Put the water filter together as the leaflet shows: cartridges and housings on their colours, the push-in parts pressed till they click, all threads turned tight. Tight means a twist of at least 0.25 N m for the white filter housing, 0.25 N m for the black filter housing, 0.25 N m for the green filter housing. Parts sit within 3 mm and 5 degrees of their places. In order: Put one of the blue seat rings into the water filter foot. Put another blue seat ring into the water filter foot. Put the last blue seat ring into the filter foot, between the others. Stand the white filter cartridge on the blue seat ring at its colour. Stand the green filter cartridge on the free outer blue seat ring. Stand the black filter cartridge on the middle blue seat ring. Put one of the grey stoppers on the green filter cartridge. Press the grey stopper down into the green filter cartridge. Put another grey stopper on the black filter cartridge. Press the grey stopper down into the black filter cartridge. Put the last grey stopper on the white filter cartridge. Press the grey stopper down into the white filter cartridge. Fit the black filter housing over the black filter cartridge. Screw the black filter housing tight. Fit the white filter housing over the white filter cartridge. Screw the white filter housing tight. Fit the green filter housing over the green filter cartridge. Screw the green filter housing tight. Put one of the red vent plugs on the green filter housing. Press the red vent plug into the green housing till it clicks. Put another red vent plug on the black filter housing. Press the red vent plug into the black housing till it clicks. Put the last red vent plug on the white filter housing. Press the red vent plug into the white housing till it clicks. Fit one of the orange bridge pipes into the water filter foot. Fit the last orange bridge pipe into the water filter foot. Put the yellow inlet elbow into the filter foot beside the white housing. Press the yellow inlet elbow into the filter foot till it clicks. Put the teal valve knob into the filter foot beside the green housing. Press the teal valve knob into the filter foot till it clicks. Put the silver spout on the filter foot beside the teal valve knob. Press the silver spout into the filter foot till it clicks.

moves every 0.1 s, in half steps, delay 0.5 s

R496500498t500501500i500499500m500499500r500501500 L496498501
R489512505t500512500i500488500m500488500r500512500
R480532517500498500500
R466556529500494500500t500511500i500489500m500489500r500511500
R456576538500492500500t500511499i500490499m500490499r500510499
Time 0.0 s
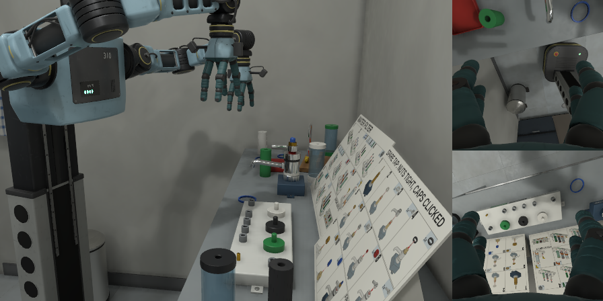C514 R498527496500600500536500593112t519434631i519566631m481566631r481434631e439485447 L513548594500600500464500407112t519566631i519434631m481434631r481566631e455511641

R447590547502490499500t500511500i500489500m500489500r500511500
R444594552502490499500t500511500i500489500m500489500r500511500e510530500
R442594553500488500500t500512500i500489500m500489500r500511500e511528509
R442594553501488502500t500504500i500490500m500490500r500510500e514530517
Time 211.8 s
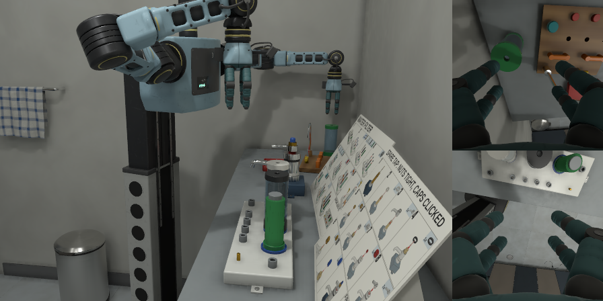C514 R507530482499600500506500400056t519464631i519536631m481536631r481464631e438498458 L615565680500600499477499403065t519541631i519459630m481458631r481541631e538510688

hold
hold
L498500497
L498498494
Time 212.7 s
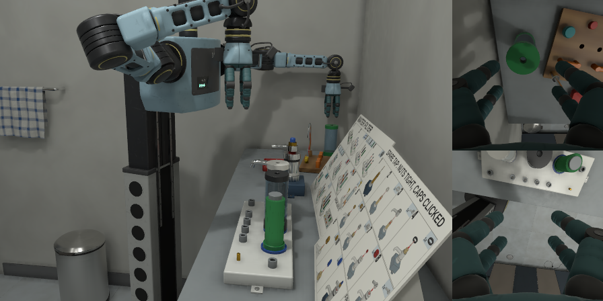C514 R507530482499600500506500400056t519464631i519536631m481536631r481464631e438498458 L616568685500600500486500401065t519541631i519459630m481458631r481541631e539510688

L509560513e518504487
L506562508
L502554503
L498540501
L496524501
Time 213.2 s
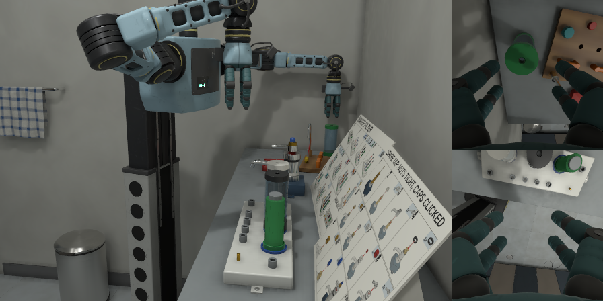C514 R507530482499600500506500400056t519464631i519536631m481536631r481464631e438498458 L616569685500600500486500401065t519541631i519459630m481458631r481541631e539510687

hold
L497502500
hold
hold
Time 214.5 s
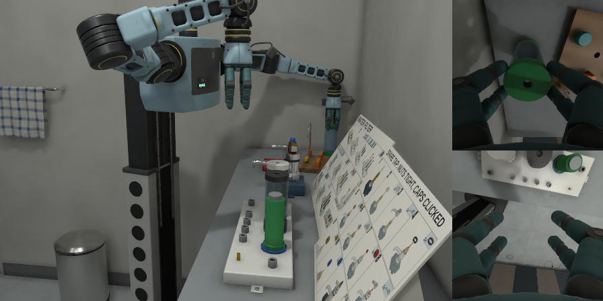C514 R507530482499600500506500400056t519464631i519536631m481536631r481464631e438498458 L618583687500600500485500401043t519529631i519470631m481469631r481530631e542512684

L488424469500474500500m500543478
L484414446500464500500t499473489
L479416425500458500500r500458479
L474424411500456500500
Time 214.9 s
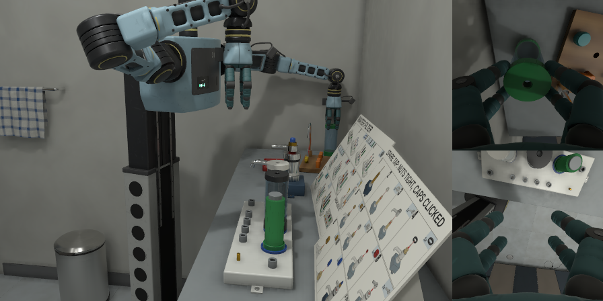C514 R507530482499600500506500400056t519464631i519536631m481536631r481464631e438498458 L618582687500600500486500401038t519527630i519472631m481472631r481528631e542512684

L472430402500456500500
L471438396498454501500
L468444393498454501500
L467450391498454501500
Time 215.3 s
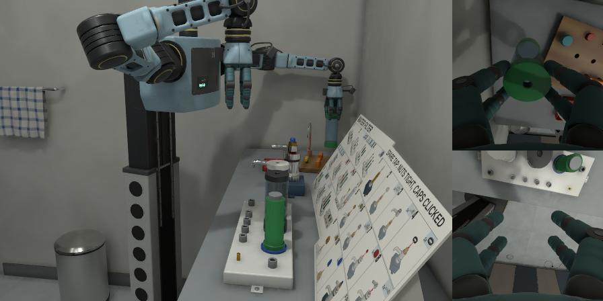C514 R507530482499600500506500400056t519464631i519536631m481536631r481464631e438498458 L616569681500600500503500400038t520526630i519472631m481472631r481527630e540510687

L464452391498456501500
L465456388498456501500
L465458388498456501500e528480473
L465460388498454501500e532480470
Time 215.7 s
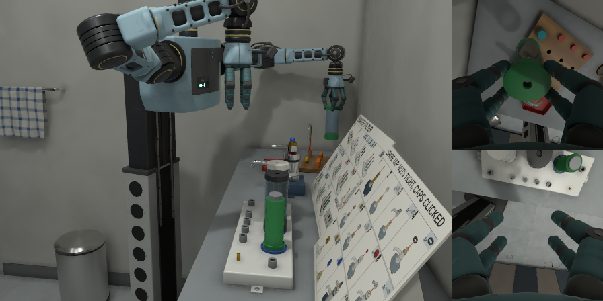C514 R507530482499600500506500400056t519464631i519536631m481536631r481464631e438498458 L611556661501600500534500406038t520526630i519472631m481472631r481528630e539508688

L463462389498454501500
L462466387498454501500
L462466387498456501500
L462468387498456501500
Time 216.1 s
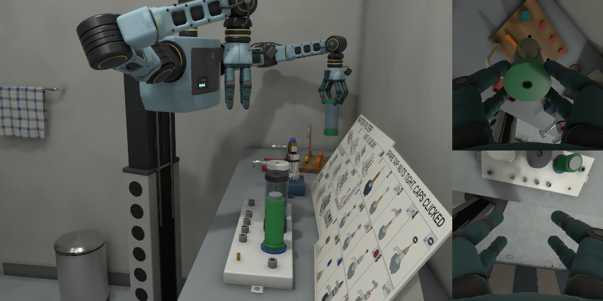C514 R507530482499600500506500400056t519464631i519536631m481536631r481464631e438498458 L606549644501600500555500417038t520526630i519472631m481472631r481528630e541507686

L459468387498456501500
L460470388500456500500e539476438
L460470388500456500500e538470432
L460472388500456500500
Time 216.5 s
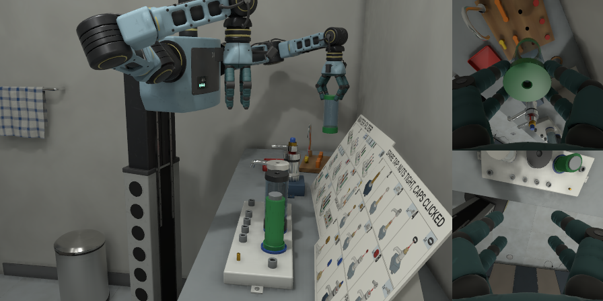C514 R507530482499600500506500400056t519464631i519536631m481536631r481464631e438498458 L599542622501600500579500438038t520526630i519472631m481472631r481527630e548503678

L460472388498454501500
L459474390497454500500i501543477m501543477r501458478
L459474390497456500500
L459476390497456500500
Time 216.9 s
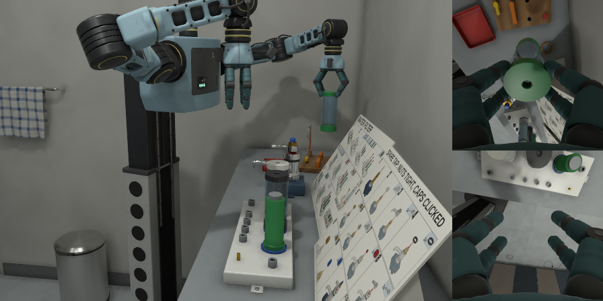C514 R507530482499600500506500400056t519464631i519536631m481536631r481464631e438498458 L593537604500600501591500459038t520526630i519472631m481472631r481527630e554500670

L459478390498456501500
L459478390500456500500
L461480393499456498500
L467484408497462500500
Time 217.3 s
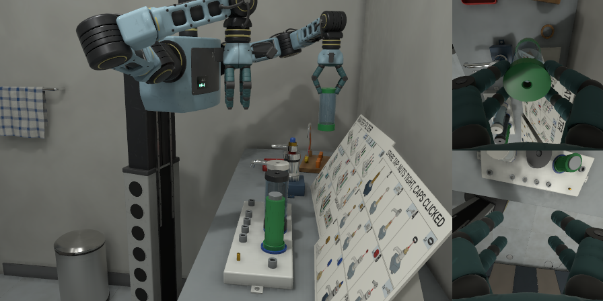C514 R507530482499600500506500400056t519464631i519536631m481536631r481464631e438498458 L585532581500600501599500489038t520526630i519472631m481472631r481527630e561494652

L475488430497472500500e491482435
L484492460497484500500i501543477m501543477r501458478
Li501543477m501543477r501458478
Li501543477m501543477r501458478
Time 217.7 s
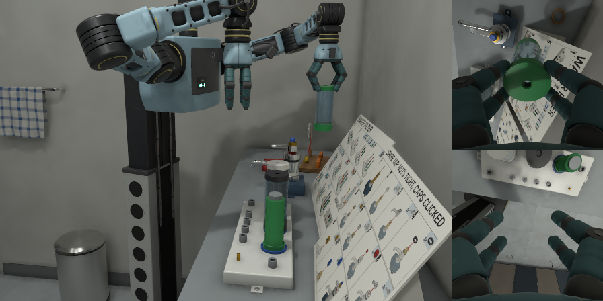C514 R507531482499600500506500400056t519464631i519536631m481536631r481464631e438498458 L577528561500600501599500517038t520526630i519472631m481472631r481527630e562490634

Li501543477m501543477r501458478
Li501543477m501543477r501458478
Li501543477m501543477r501458478
Li501543477m501543477r501458478
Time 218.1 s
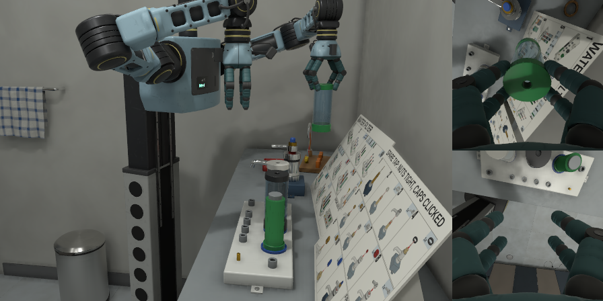C514 R507531481499600500506500400056t519464631i519536631m481536631r481464631e438498458 L574527551500600500596500530038t520526630i519472631m481472631r481527630e561487625

Li501543477m501543477r501458478
L499498506i501543477m501543477r501458479
L500498507i501543477m501543477r502458479
Li502543477m502543477r502458479
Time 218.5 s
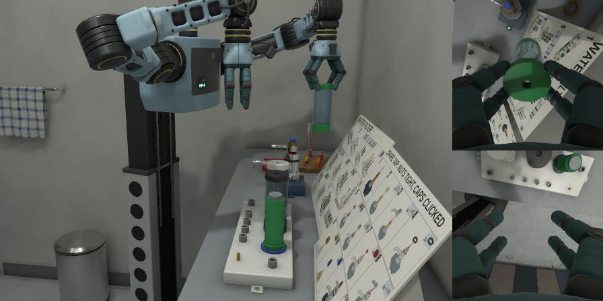C514 R507530482499600500506500400056t519464631i519536631m481536631r481464631e438498458 L574527551500600500596500530038t520526630i519472631m481472631r481527630e561487626

Li502543477m502543477r502458479
Li502543477m502543477r502458479
Li502543477m502543477r502458479
Li502543477m502543477r502458479 B501499497
Li502543477m502543477r502458479 B502496486
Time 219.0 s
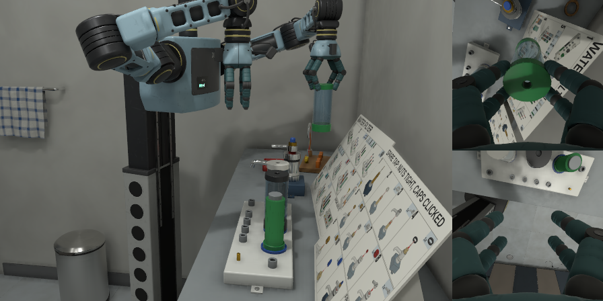C514 R507531482499600500506500400056t519464631i519536631m481536631r481464631e438498458 L574527552500600500596500529038t520526630i519472630m481472631r481528630e561487626

Li502543477m502543477r502458479 B505491472
Li502543477m502543477r502458479 B507487458
Li502543477m502543477r502458479 B509483446
Li502543477m502543477r502458479 B510480437
Li502543477m502543477r502458479 B511478431
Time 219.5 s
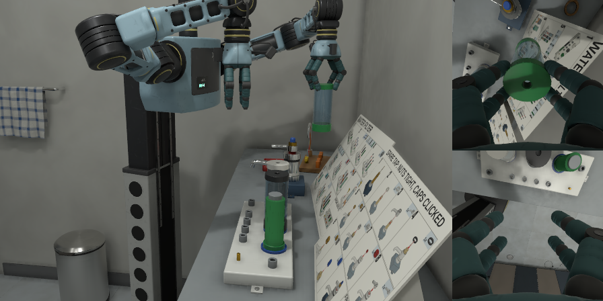C514 R507530481499600500505500400056t519464631i519536631m481536631r481464631e438498458 L574527551500600500596500529038t520526630i519472630m481472631r481528630e561487625

Lt498473490i502543477m502543477r502458479 B511478428
Li502543477m502543477r502458479 B511478428
Li502543477m502543477r502458479 B511478431
Li502543477m502543477r502458479 B510480438
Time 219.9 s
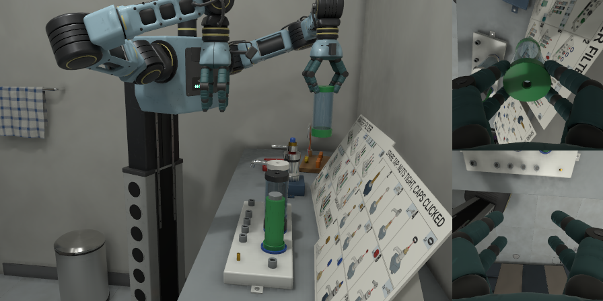C514 R489531466499600500489500401056t519464631i519536631m481536631r481464631e417498455 L567527524500600500599500513038t520526630i519472631m481472631r481528630e567487599

Li502543477m502543477r502458479 B508484447
Li502543477m502543477r502458479 B506488459
Li502543477m502543477r502458479 B505492473
Li502543477m502543477r502458479 B502496488
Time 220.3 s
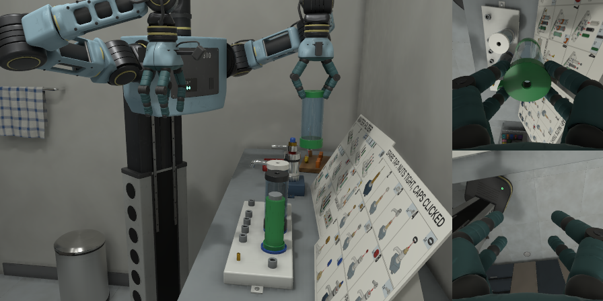C514 R466531452500600500470500405056t519464631i519536631m481536631r481464631e396498455 L553527494500600500600500494038t519526630i519472630m481472631r481528630e568487573

Li502543477m502543477r502458479
Li502543477m502543477r502458479
Li502543477m502543477r502458479
Li502543477m502543477r502458479
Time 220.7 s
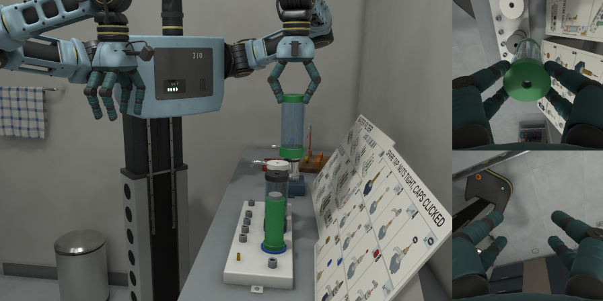C514 R446531445500600501456501410056t519464631i519536631m481536631r481464631e376498458 L538527473500600500598500479038t519526630i519472630m481472631r481528630e564487547

Li502543477m502543477r502458479
Li502543477m502543477r502458479
Li502543477m502543477r502458479
Li502543477m502543477r502458479
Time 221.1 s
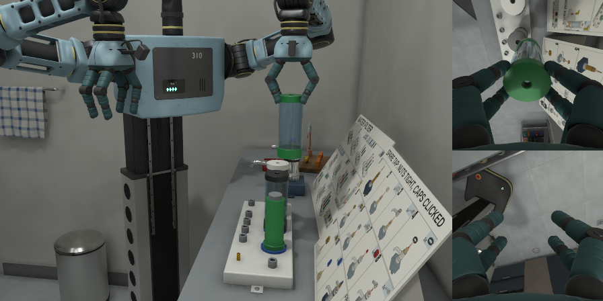C514 R445530445500600500455500411056t519464631i519536631m481536631r481464631e373498459 L538527473500600500598500478038t519526630i519472630m481472631r481528630e564487543

R501498504 Li502543477m502543477r502458479
Lt499473490i502543477m502543477r502458479
Li502543477m502543477r502458479
Li502543477m502543477r502458479
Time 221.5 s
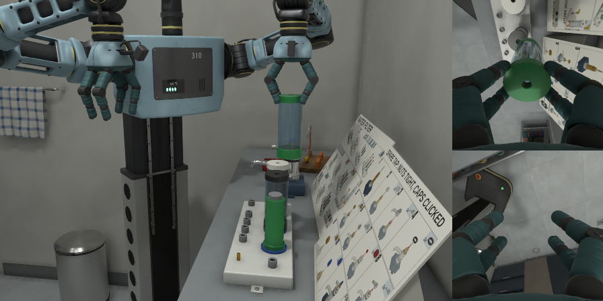C514 R445531445500600501455500411056t519464631i519536631m481536631r481464631e373498459 L538527472500600500598500478038t519526630i519472630m481472631r481528630e563487543

L493494490500494500500i502543477m502543477r502458479
L486490473500486500500i502543477m502543477r502458479
L475500451498476501500i502543477m502543477r502458479
L467516435498470501500i502543477m502543477r502458479
L465536429498468501500i502543477m502543477r502458479
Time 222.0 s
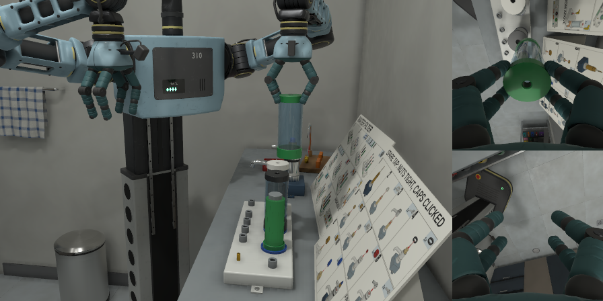C514 R445531445500600500455500411056t519464631i519536631m481536631r481464631e373498459 L538527472500600500598500478038t519527630i519472630m481472631r481528630e563487543

L465548434497466500500i502543477m502543477r502458479
L474552450497470500500i502543477m502543477r502458479
L482548468496476501500i502543477m502543477r502458479
L492534486497484500500i502543477m502543477r502458479
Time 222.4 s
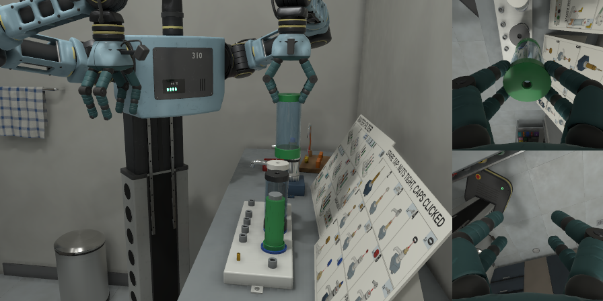C514 R445530445500600500455500411056t519464631i519536631m481536631r481464631e373498459 L535527466500600500599500488038t519527630i519472630m481472631r481528630e557487536

L498518497i502543477m502543477r502458479
L500504503i502543477m502543477r502458479
L501500504498500501500i502543477m502543477r502458479
Li502543477m502543477r502458479
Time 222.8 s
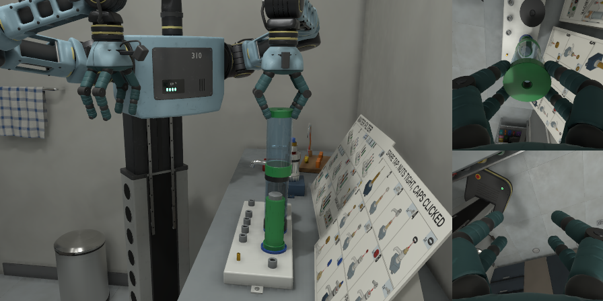C514 R445531445500600500455500411056t519464631i519536631m481536631r481464631e373498459 L529535455500600500600500507038t519527630i519472630m481472631r481528630e550491528

Li502543476m502543477r502458479
Li502543476m502543477r502458479
L500508503i502543477m502543477r502458479
L498520504i502543477m502543477r502458479
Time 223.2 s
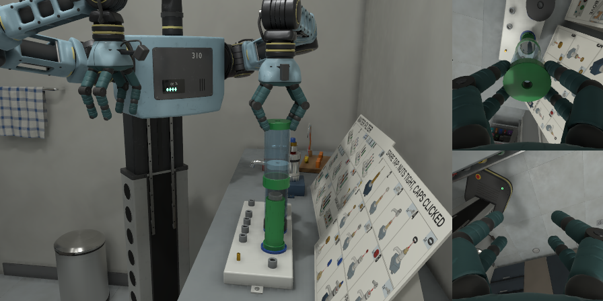C514 R445531445500600500455500411056t519464631i519536631m481536631r481464631e373498459 L528538453500600499599500512038t519527630i519472630m481472631r481528630e549492527

L498528504i502543477m502543477r502458479
L500530503i502543477m502543477r502458479
L501540504i502543477m502543477r502458479
L501552504i502543477m502543477r502458479
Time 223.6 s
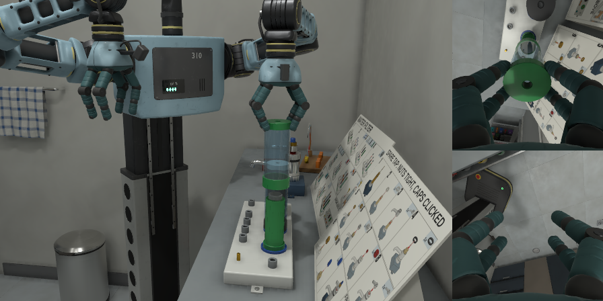C514 R445531445500600500455500411056t519464631i519536631m481536631r481464631e373498459 L528539453499600499599501512038t519527630i519473630m481472631r481528630e550492528

L501564504i502543477m502543477r502458479
L500570503i502543477m502543477r502458479
L501574504i502543477m502543477r502458479
L501574504i502543477m502543477r502458479
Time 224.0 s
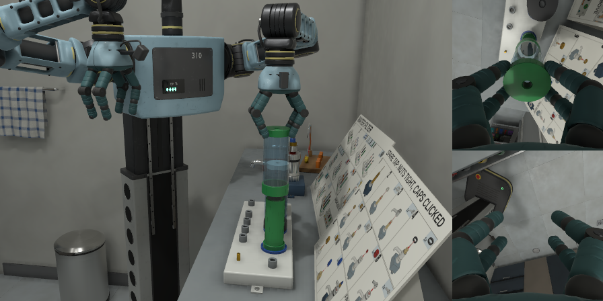C514 R445531445500600500455500411056t519464631i519536631m481536631r481464631e373498459 L528543453499600499599501512038t519527630i519473630m481472631r481528630e550494528

L501566504i502543477m502543477r502458479
L501556504i502543477m502543477r502458479
L500540503i502543476m502543477r502458479
L500528503i502543476m502543476r502458478
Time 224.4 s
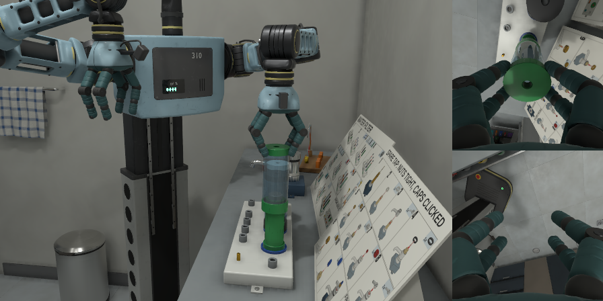C514 R445531445500600500455500411056t519464631i519536631m481536631r481464631e373498459 L528554453499600499599501512038t519527630i519473630m481472631r481528630e552499527

L501522504i502543476m502543476r502458478
L501520504i502543476m502543477r502458479
Li502543477m502543477r502458479
L500504503i502543476m502543477r502458479
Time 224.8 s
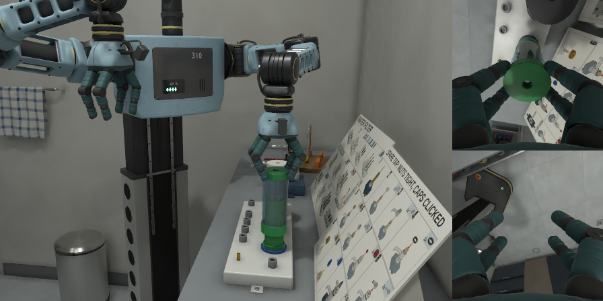C514 R445531445500600500455500411056t519464631i519536631m481536631r481464631e373498459 L528568453499600499599501512038t519527630i519473630m481472631r481528630e552505527

Lt499473490i502542477m502543477r502458479
Li502542477m502543477r502458479
Li502542477m502543477r502458479
Li502542477m502543477r502458479
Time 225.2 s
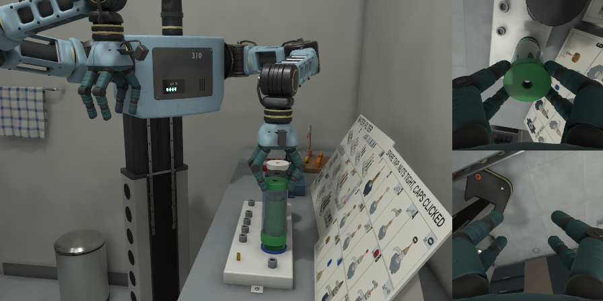C514 R445531445500600500455500411056t519464631i519536631m481536631r481464631e373498459 L528572453499600499599501512038t519527630i519473630m481472631r481528630e552507527

L498500504500514500500i502542477m502543477r502458479
L498500504500532500500i502542477m502543477r502458479
L500500503500566500500i502542477m502543477r502458479
L498502501501598502500i502542477m502543477r502458479
L498502501501620502500i502542477m502543477r502458479
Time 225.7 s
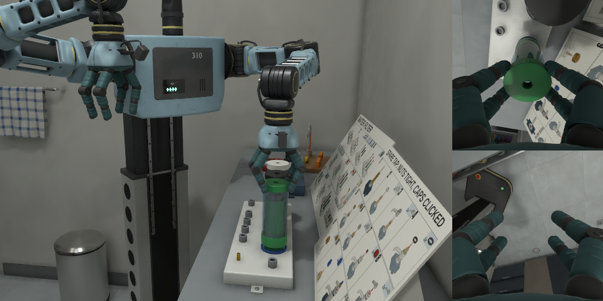C514 R445531445500600500455500411056t519464631i519536631m481536631r481464631e373498459 L528572453499600499599501512038t519527630i519473630m481472631r481528630e552507527

L498502501498628501500i502542477m502543477r502458479
L497502500498632501500i502542477m502543477r502458479
L497502500500632500500i502542477m502543477r502458479
L497502500500632500500i502542477m502543477r502458479
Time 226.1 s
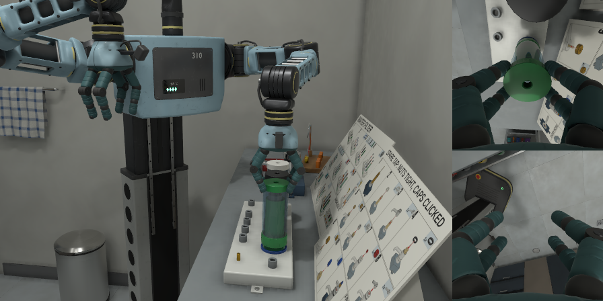C514 R445531445500600500455500411056t519464631i519536631m481536631r481464631e373498459 L528572453499600499597501478038t519527630i519473630m481472631r481528630e552508526

L494502499500632500500i502542477m502543477r502458479
L494502499501632502500i502543477m502543477r503458479
L494502499501632502500i502543477m502543477r503458479
L493502500500632500500i502543477m502543477r503458479
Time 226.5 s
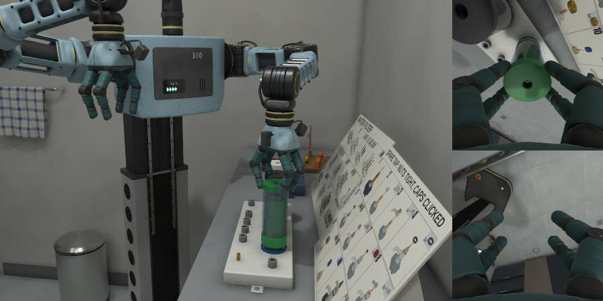C514 R445530445500600500455500411056t519464631i519536631m481536631r481464631e373498459 L529572453498600500552501415038t519527630i519473630m481472631r481528630e551509526

L493502500500632500500i502543477m502543477r503458479
L493502500500632500500i502543476m502543476r503458478
L493502500501632502500i502543476m502543476r503458478
L491502501501632502500i502543476m502543476r503458478
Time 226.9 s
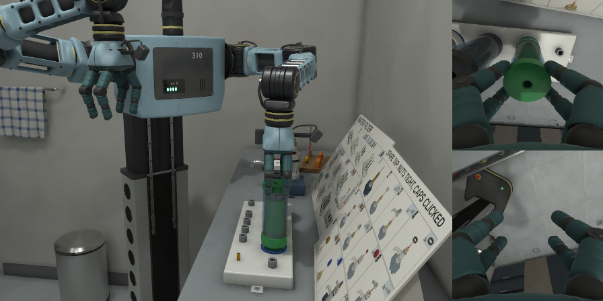C514 R445530445500600500455500411056t519464631i519536631m481536631r481464631e373498459 L528573453499600502474501403038t519527630i519473630m481472631r481528630e550510525

L492502503500632500500i502543477m502543477r503458479
L492502503500634500500i502543477m503543477r503458479
L492502503500634500500i502543476m503543476r503458478
L492502503500632500500i502543476m503543476r503458478
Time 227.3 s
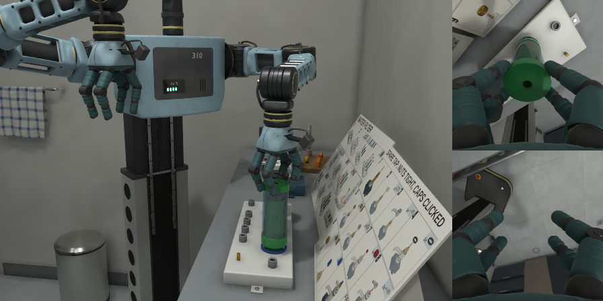C514 R445530445500600500455500411056t519464631i519536631m481536631r481464631e373498459 L528573453501600502412501452038t519527630i519473630m481472631r481528630e550510525

L493502505500632500500i503543476m503543476r503458478
L493502505500632500500i503543477m503543477r503458479
L493502505502630499500i503543477m503543477r503458479
L493502505502596499500i503543476m503543476r503458478
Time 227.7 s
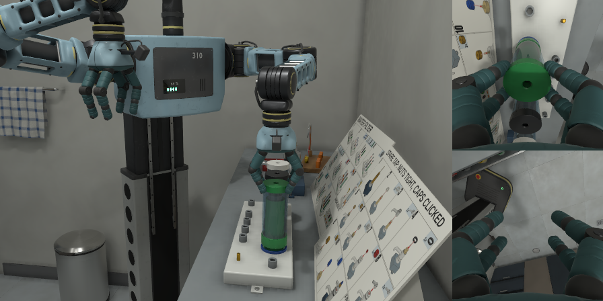C514 R445530445500600500455500411056t519464631i519536631m481536631r481464631e373498459 L528573453502600501402502521038t519526630i519473630m481472631r481528630e550510525

L493500505500552500500i503543476m503543476r503458478
Li503543476m503543476r503458478
Li503543476m503543476r503458478
Li503542477m503543477r503458479
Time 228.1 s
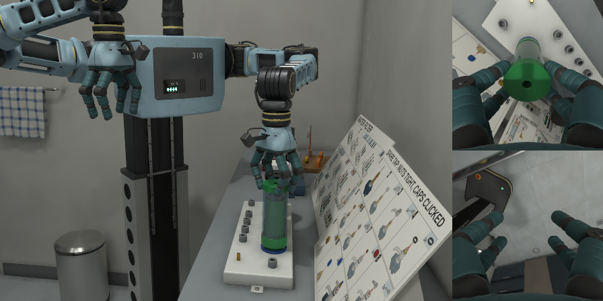C514 R445531445500600500455500411056t519464631i519536631m481536631r481464631e373498459 L528573453502600499448502586038t519527630i519473630m481472631r481528630e551510526

L493502505t499477493i502538482m502538482r502463484
Lt500490498i501517495m501518495r501483496
L493502505500500500500t500501500i500499500m500499500r500501500
L495500503501492502500t500503500i500497500m500497500r500503500
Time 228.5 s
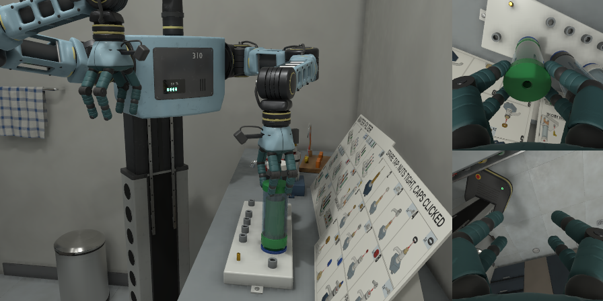C514 R445531445500600500455500411056t519464631i519536631m481536631r481464631e373498459 L528573453501600499478501598038t519527630i519473630m481472631r481528630e552510526

L497498502502480503500t500505500i500496500m500496500r500505500
L498498501501446502500t500508500i500495500m500495500r500507500
L500498500500408500500i500494500m500495500r500506500
L501498502500380500500t500504501i500496501r500503501
L502498503498370501500m500499501
L501500504498368501500m500501500
L501500504500368500500m500501500
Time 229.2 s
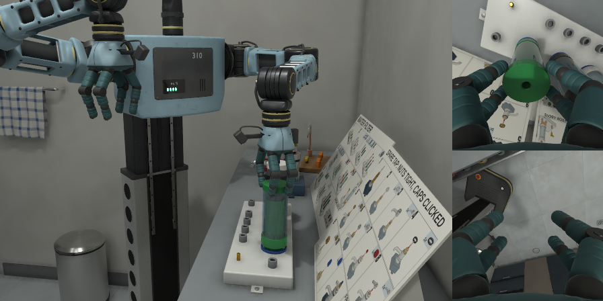C514 R445530445500600500455500411056t519464631i519536631m481536631r481464631e373498459 L528573453501600500473501596045t519530630i519469630m481467631r481531631e551511526

L501500504500368500500e497492495
L501498504499368498500
L500498503499368498500
L501498504500368500500
